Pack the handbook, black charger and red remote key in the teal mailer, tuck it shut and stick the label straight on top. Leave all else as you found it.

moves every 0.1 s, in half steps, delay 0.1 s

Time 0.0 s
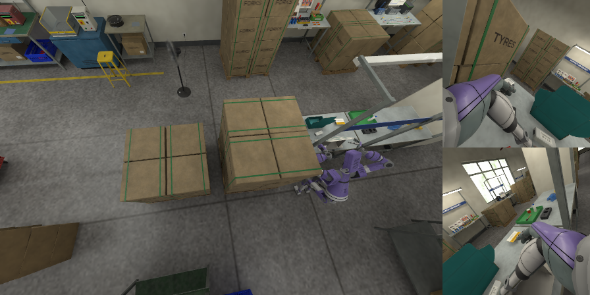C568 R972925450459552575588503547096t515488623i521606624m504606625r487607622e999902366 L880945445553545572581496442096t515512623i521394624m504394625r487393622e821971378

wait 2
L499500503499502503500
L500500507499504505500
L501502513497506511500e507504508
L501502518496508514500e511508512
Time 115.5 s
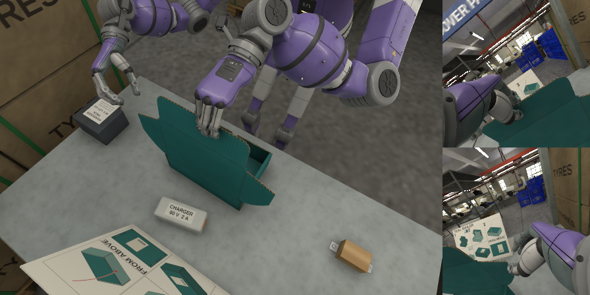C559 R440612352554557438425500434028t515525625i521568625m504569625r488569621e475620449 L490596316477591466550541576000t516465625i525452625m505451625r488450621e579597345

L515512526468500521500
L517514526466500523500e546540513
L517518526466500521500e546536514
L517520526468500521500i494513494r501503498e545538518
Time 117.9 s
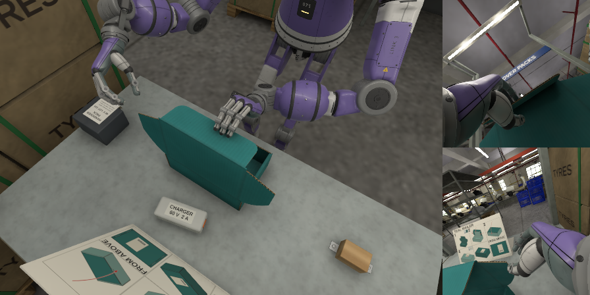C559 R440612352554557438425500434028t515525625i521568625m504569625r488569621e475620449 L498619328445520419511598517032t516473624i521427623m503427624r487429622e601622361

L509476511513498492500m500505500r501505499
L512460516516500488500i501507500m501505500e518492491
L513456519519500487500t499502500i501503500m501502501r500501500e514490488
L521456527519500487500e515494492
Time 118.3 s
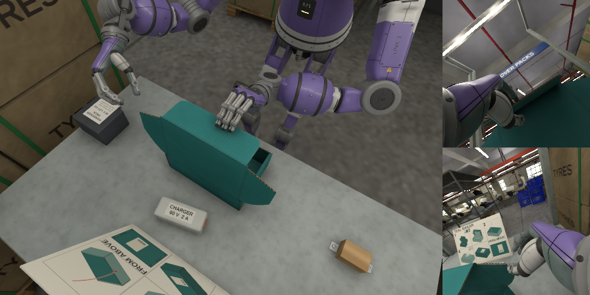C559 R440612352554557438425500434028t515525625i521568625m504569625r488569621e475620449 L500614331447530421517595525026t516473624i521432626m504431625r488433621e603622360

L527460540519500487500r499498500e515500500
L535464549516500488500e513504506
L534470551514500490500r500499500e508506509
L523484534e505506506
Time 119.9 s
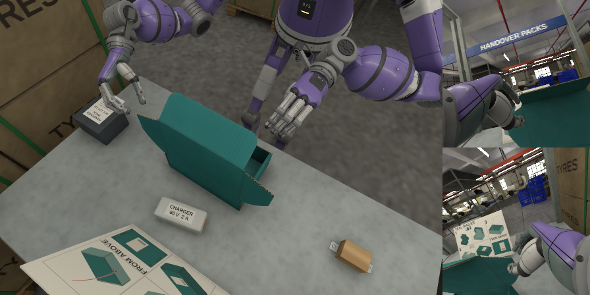C559 R444616348554557439425500434028t515525625i521568625m504569625r488569621e477621447 L527605324438566458523566571028t515475624i521432626m504431626r488431621e634606353

L559498439539508510500
L553500439537508510500
L545506439539508508500
L527510439539508508500
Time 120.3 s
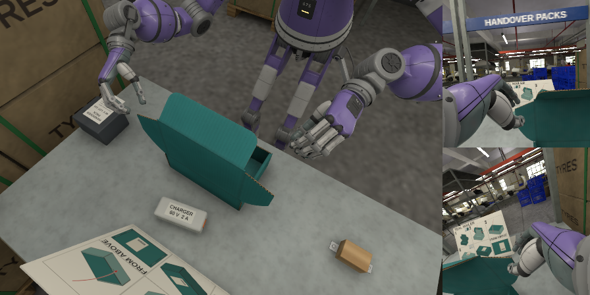C559 R444616348554557439425500434028t515525625i521568625m504569625r488569621e477621447 L538605313431570481524546585028t515475624i521432626m504431626r488431621e651589353

L511518438537508510500
L493526437537508510500
L479532439539510510500
L472532441537508510500
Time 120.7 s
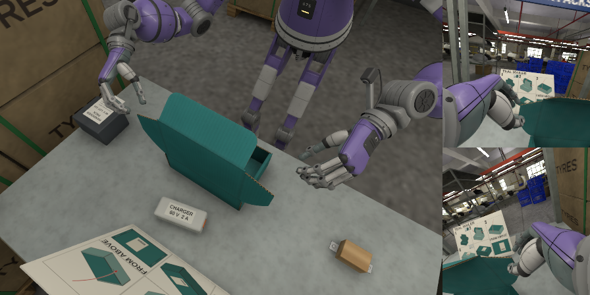C559 R444616348554557439425500434028t515525625i521568625m504569625r488569621e477621447 L540608302427568501526527593028t515475624i521432626m504431626r488431621e652582351

L471534440537508510500
L474530450531506508500
L480520462523504507500
L490512480
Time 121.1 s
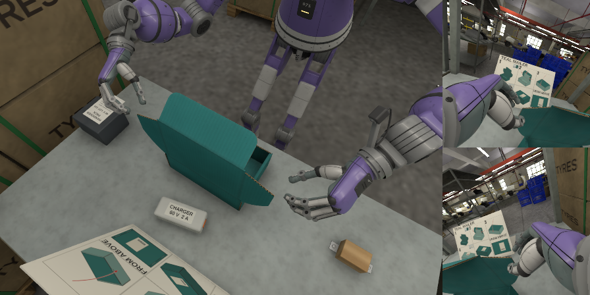C559 R444616347554557439425500434028t515525625i521568625m504569625r488569621e477621447 L534615290423559523531503595028t515475624i521432626m504431626r488431621e642582344

L495504494504500501500
L500502500
hold
Rt500501499m500499500r500499501 Lt500499500i500501500m500501500r500501500e501494498
R507510490 L488508505
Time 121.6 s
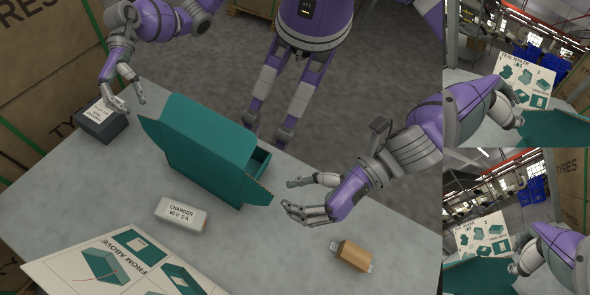C559 R444616348554557439425500434028t515525625i521568625m504569625r488569621e477621447 L533616289422557526531500595028t515475624i521432626m504431626r488431621e639584343

R517518480r500499500 L474518509500502500500m500501500
R525526474i500499500 L465526512
R523526474 L465526510
R522524476 L467524511
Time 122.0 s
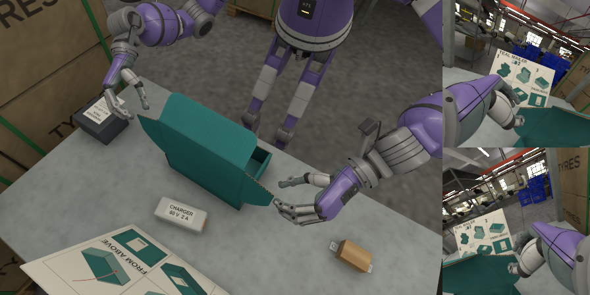C559 R446618345554557439425500434027t515526624i521568625m504568625r488568622e479622446 L529618290422557526532500595026t515474624i521433626m504432626r488432621e636585342

R519520479500502500500 L472520508
R512512487 L482512505
hold
hold
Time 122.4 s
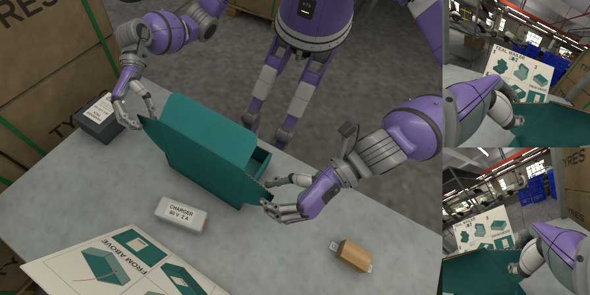C559 R450623340554557438425500434026t515526624i521567625m504568625r488568621e482624444 L523623292422557527532500595026t515474624i521433626m504432625r488432621e632588341

Ri500499500m500499500r500498500 Lt500498500i500503500m500503500r500502500
Rt500503500i500496500m500496500r500496500 Lt500495500i500506500m500505500r500504500
Rr500496500 Li500506500m500505500r500504500
Rt500503500i500496500m500496500r500496500 Lt500495500i500506500m500506500r500504500
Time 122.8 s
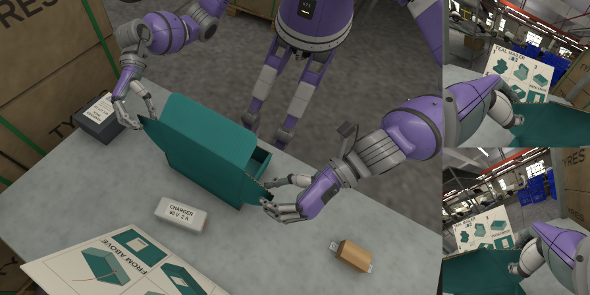C559 R451623340554557438425500434023t515528624i521565625m504565625r488565621e482624444 L523623292422557526532500595019t515471624i521437626m504436626r488435621e632588341

Rt500503500i500496500m500496500r500496500 Lt500496500i500506500m500506500r500504500
Ri500496500m500496500r500496500 Lt500496500i500506500m500506500r500504500
Rt500503500i500495500m500496500r500496500 Lt500496500i500507500m500506500r500504500
Rt500503500i500495500m500496500r500495500 Lt500495500i500507500m500506500r500504500
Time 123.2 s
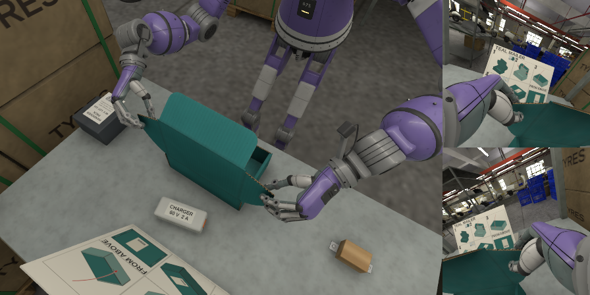C559 R451623340554557438425500434015t515531624i521560625m504561625r488561621e482624444 L523623292422557526532500595009t515466624i521443626m504442626r488439621e632588341

Rt500503500i500495500m500496500r500495500 Lt500495500m500506499r500504500
Rt500503500i500495500m500496500r500495500 Lt500497500m500501499r500505500
Rt500503500i500495500m500495500r500495500 Lt501486495i500509497m500504498r500509500
Rt499503500i500496500m500495500r500501500 Lt504471486i499516492m500508495r500506499
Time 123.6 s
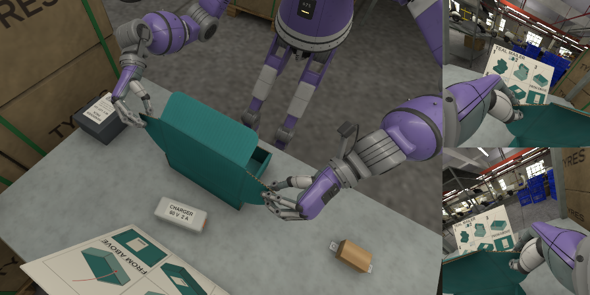C559 R450623340554557438425500434006t515534624i521554626m504556625r487556622e482624444 L523623292422557526532500595001t515464625i521450626m504446626r488444622e632588341

Rt500499500i500498500m500498500r500499500 Lt506459476i498523487m501512493r501506497
Rt501512496i500493497m500498498r500497499 Li498522488m501510494r501508496
Rt503527488i499485492m501494496r501495498 Li498523488m501511495r501507497
Rt505537480i498479488m501490494r501493497 L500500500t506462478r501506497
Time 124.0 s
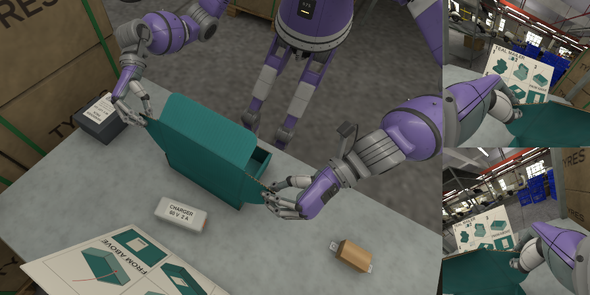C559 R450623340554557438425500434000t515537623i521550625m504553625r487555622e482624444 L523623292423557526532500595000t515461624i521450625m505448624r487446622e632588341

Li498524487r501506497
R503500503500510500500i497478488m501489494 L503502505500490500500
R506500508500520500500 L505502510503480499500
R511500512500530500500 L507502517503470499500
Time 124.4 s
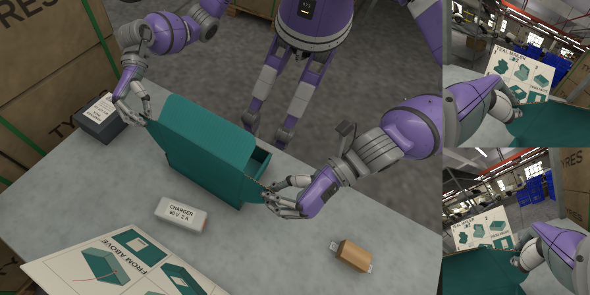C559 R451623340553557437423500436000t515539623i521550625m505552624r487554621e483624444 L523623292422557525530501595000t515461624i521450625m505448625r487447621e632588342

R513500512500536500500m499490495 L507502517500464500500
R515502513501540498500e549530509 L505502518500460500500
R517502514501542498500e539524515 L505502518500458500500
R517502512500540500500e529518515 L504502520502458501500
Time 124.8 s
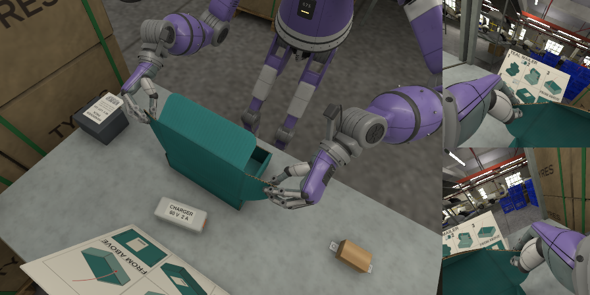C559 R453623342536557426410500456000t515539623i521550625m506552624r487555622e492630447 L524623295419558506508500600000t515461624i521451625m505448625r487446622e634597347

R519502512500540500500e528514511 L504502522502458501500
R522502511501540498500e528510505 L503502524500458500500
R522502509503540499500r501492496e524508497 L500502525500460500500
R527502508501540498500e523506493 L497502529500460500500i498523488r502509496e451542516
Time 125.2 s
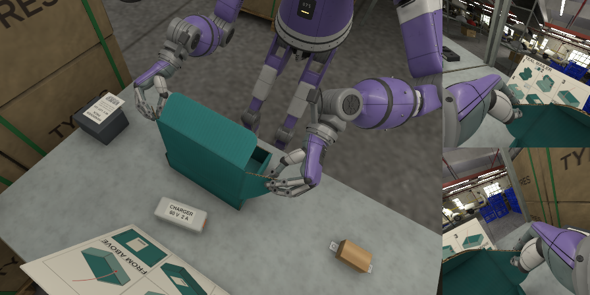C559 R456623345511557419401500486000t515539623i521550625m505552625r487555622e498633449 L525623299421557480476501597000t515462624i521451625m505448625r487444622e630607351

R531502508501540498500e521504486 L495502530502458501500e443540516
R535502503500540500500e524502476 L489502534502460501500
R540502500500540500500e527500469 L484502539502462501500
R544500495501532498500e522498465 L477502539500466500500
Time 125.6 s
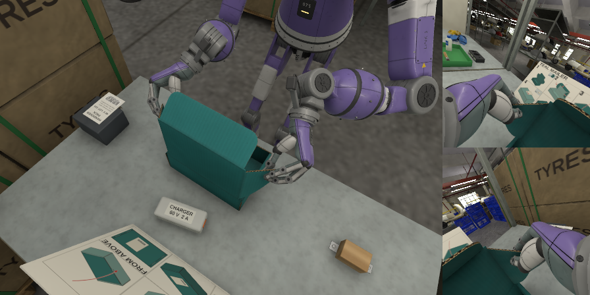C559 R461623346488557419401499514000t515539623i521550625m505552624r487554621e503634447 L525623304429557459450500587000t515461624i521451625m505448625r488445622e619615355

R544500493501524498500e512494468 L473500538500474500500
R530500493500514500500t506534481i498477487r501496498e505494478 L479500527503486499500
Rt505534481i498476487r501498500 Li497525486r501504498
hold
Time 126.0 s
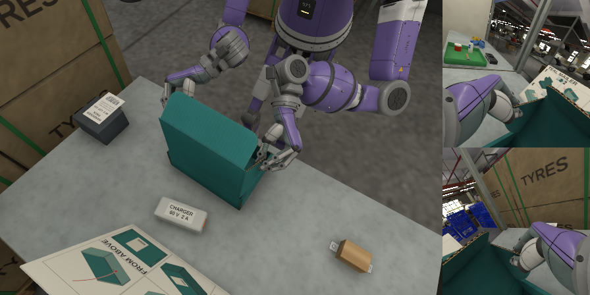C559 R467623346475557421405500530000t516539623i521551625m505551624r488550619e506634442 L522623309436557448437500577000t516461624i521450626m505449625r488449620e607620358

L495502503500502500500
hold
Lm499509495r500501499
R503500497503496499500t503528486i498480490m500493496 Lt504468484i497521490m500507496
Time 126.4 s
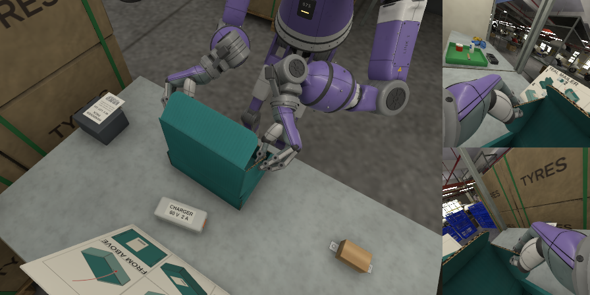C559 R468623346475557422405500530000t517539623i521551625m505551624r489550620e506634441 L521623310437557447436500577000t516461624i522450626m505449625r489450620e606620359

R501500498503492499500t501511496i499492497m500497499r500499500 L498500499501508498500t501487496i499508497m500503499r500501500
R496500499501488498500t500499500i500501500m500501500r500501500e472496514 L501500496501514498500t500501500i500499500m501500500r500500501
R494500500500484500500t500499500i500501500r500502500 L504500493500516500500t500501500i500499500m501499500r500499500
R491500501500482500500t500499500i500502500m500502500r500503500 L504500493502516501500t500501500i500498500m501498500r500498500
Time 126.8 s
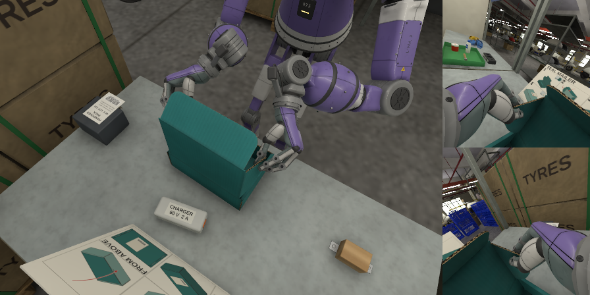C559 R467623346479557421403500526000t517537623i521553626m505552624r489550620e504633442 L522623309435557450440501580000t516463624i522448626m505449625r489449620e608620358

R489500501500484500500t500498500i500502500m500502500r500503500 L504500493502516501500t500501500i500498500m501497500r500497500
R489500503500484500500t500495500i500505499m500506500r500507500 L506500494500516500500t500504499i500493500m500494500r500494500
R491500503500484500500t499489501i500516500m500512500r500513501 L507500492500516500500t499510500i500485500m499488500r500488501
R491498503500484500500t499485501i500520499m499520500r499517501 L507500492500516500500t499514500i500480498m499480500r500488501
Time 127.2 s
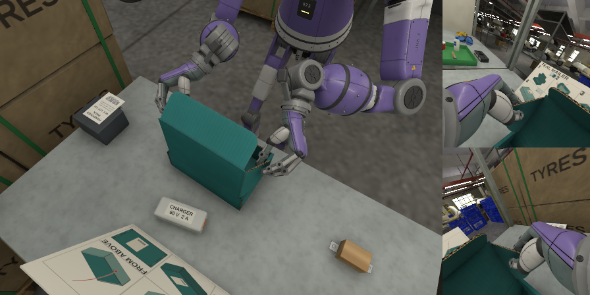C559 R466623346487557419401500516006t517535623i521556626m505555624r489554620e499633447 L523623308430557457448500585005t516465624i522444626m506445625r489446620e614618357

R489498503500486500500t499482501i500522499m498525500r499519501 L507498492500516500500t499517500i499482498m498480499r500484501
R488500505500486500500t499486500i500513499r500515500 L508498494500516500500t500516500i499486499m499484500r499480500
R487498507500482500500i500506501m499508501r500512500 L509496490500518500500t500509500m499492500r499482499
R487494508500480500500i500501501m500500501r500506500 L512496489500518500500i500497501r499489499
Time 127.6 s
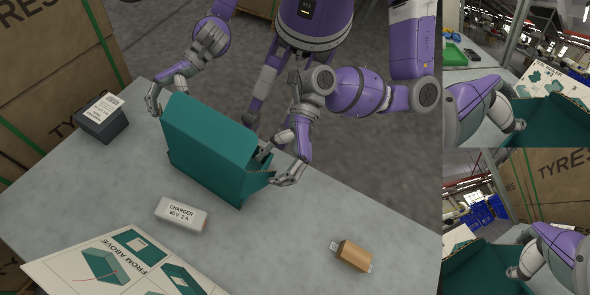C559 R464623347497557418400500504051t515515624i521580625m504582624r488578621e494632451 L524623307425557466459500591048t515485624i521421625m504421625r488422622e621615356

R485492508500478500500r500502500 L514494488500520500500t500501500r500499500e544468487
R485494508500478500500i500499500m500498500 L514494490500522500500r500503501
R483494507500480500500 L512494487500522500500
R483494507500480500500e457476530 L512494487500522500500
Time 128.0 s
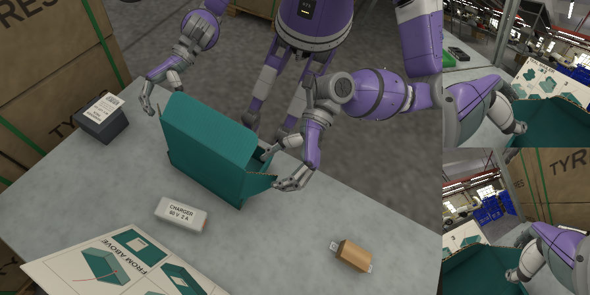C559 R462622348508557418400500491053t515513624i521581626m504581625r488581621e487629457 L526622305422557476471500596052t515487624i521420625m504419625r488417621e629610353

R482492511500478500500 L517492486500522500500
R481488515500474500500 L521488488500524500500
R476480524500470500500 L531480487500530500500
R469472532500464500500 L541472484500536500500
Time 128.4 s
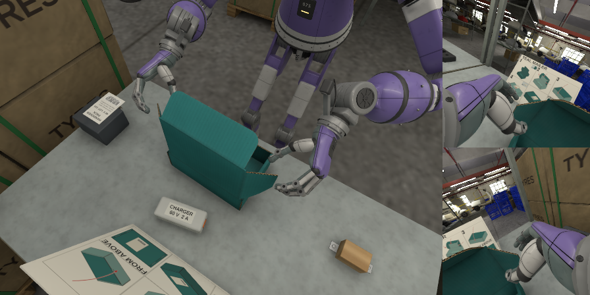C559 R459620350520557421403500475052t515513624i521580626m504580625r488581621e478624464 L529620303419557489487500599052t515487624i521420625m504419625r488419622e637603352

R468470528499462504500 L538470480496538499500
R470474516498460508500 L524474478492540500500
R478484495496462513500 L505484477485538500500
R483492482493464517500 L491490476481534500500
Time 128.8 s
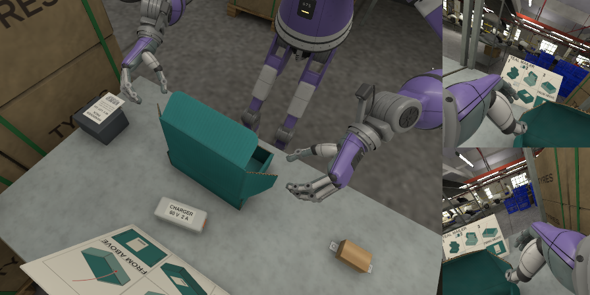C559 R453614355540558429415496448052t515513624i521580626m504580625r488581621e466611474 L536614300419558511516504599052t515487624i521420625m504419625r488419622e647588350

R486496477493468517500 L483496480481532500500
R488496479493472517500 L483496482483528501500
R490496480493474515500 L485494481483526501500
R490496478493474515500 L485496483484526499500e473508487
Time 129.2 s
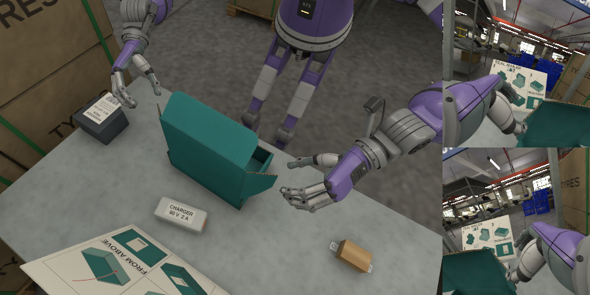C559 R451613351548560436430483431052t515513624i521580626m504580625r488581621e460603472 L533613296422560521537517591052t515487624i521420625m504419625r488419622e645581345

R488494477493474515500 L483496482482526498500e468538494
R489496476495472517500 L482498484481530500500e459554498
R489496476494470519500 L481494481479532502500
R489494474491468520500 L479494481479534502500
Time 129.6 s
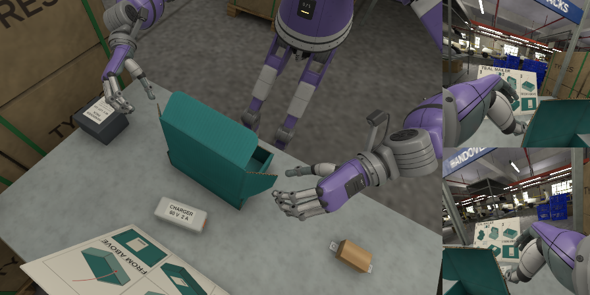C559 R449612347553563443446473420052t515513624i521580626m504580625r488581621e458602465 L530612292427563528554527580052t515487624i521420625m504419625r488419622e638587344

R492500472491468520500 L476500484479532500500
R503508471492470518500 L473508493481530500500
R517520474493474515500 L469518505483524501500
R524530476494480513500 L469530513487520500500
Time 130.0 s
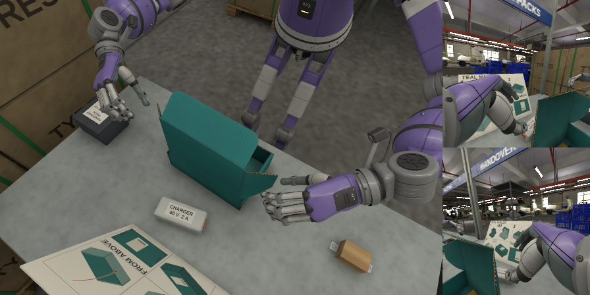C559 R448613342556566451467464413052t515513624i521580626m504580625r488581621e459602452 L526612290433566534568537563052t515487624i521420625m504419625r488419622e626593341

R526532477496482511500 L470532516489518501500
R520524483498488508500 L477524512492512500500
R509510492
hold
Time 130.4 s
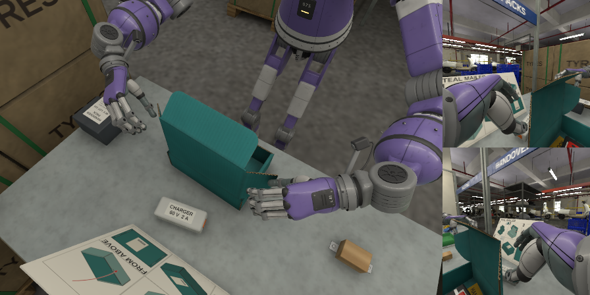C559 R453618338557569456481459411052t515513624i521580626m504580625r488581621e462604445 L520618293437569536575541551052t515487624i521420625m504419625r488419622e617597341

L502500501
hold
hold
R517504507 L500504519
R535508515 L501510538
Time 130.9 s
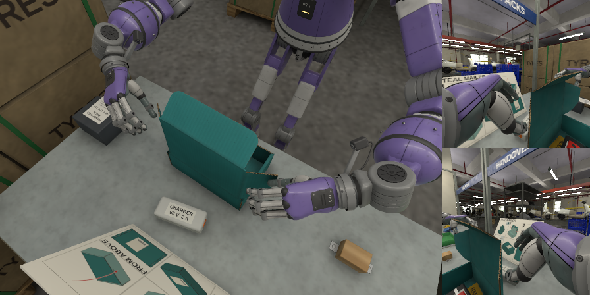C559 R453619338557569456481458411052t515513624i521580626m504580625r488581621e463604445 L520618293438569536575541551052t515487624i521420625m504419625r488419622e617597341

R546512519 L501512549
R546512519 L501510551
R548512515 L499510550
R546510513 L493510548e527500508
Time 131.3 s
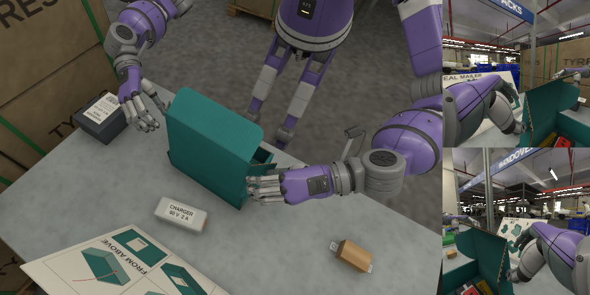C559 R461621341557569456481459411052t514513624i521580626m504580625r488581621e463608451 L520621301438570536575541551052t514487624i521420625m504419625r488419622e624599344

R545506504t502500501 L485506541
R541506496498500499500 L480506536499500502500
R533514502495500503500t503500501e506510514 L490514531496500505500t503500501
R526522512490500505500t504500500 L505524531492500506500
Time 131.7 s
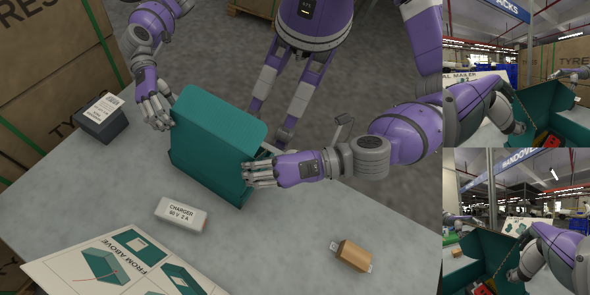C559 R469622342557569455481458411052t513513624i521580626m504580625r488581621e465610455 L518622310437569536575542551052t513487624i521420625m504419625r488419622e627599345

R520528523489500509500 L514528528489500507500t503500501
R519528525487500508500 L517528526487500508500t503500500
R517530524487500508500t502500500 L517530526486500510500
R517530524487500508500 L519530527486500510500
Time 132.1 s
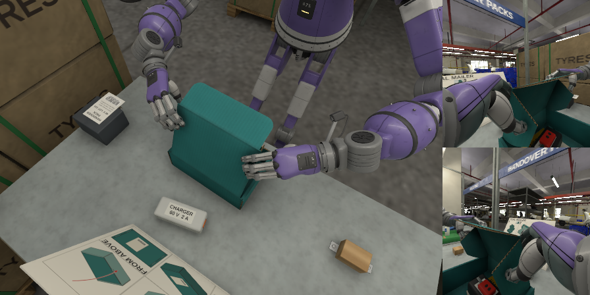C559 R473626345554569451483452414052t515513624i521580626m504580625r488581621e467614461 L519626315435569532574548548052t515486625i521419625m504419625r488419622e631603349

R517528526486500510500 L519530525486500510500
R516532528484500510500 L519534525486500510500t502501500
R512536529484500510500t501500500 L520536523486500510500i500502500
R509538526485500508500 L521538519487500508500i500503500
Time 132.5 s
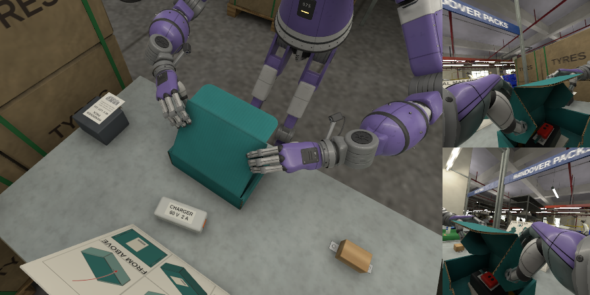C559 R477633351549567444487441420052t516513624i521580626m504580625r488581621e473620468 L523633320429567524569559542053t515487625i521418625m504419625r488419622e635611357

R509538524487500508500 L520540517487500508500
R509534518489500507500 L515536513487500508500t501499500i499502500r500502500
R506522508492500504500 L508524509t500494499i499503499m500501500r500505500e497520522
R501508503497500501500t501500500 Lt500489499i499506500m500503500e499504504
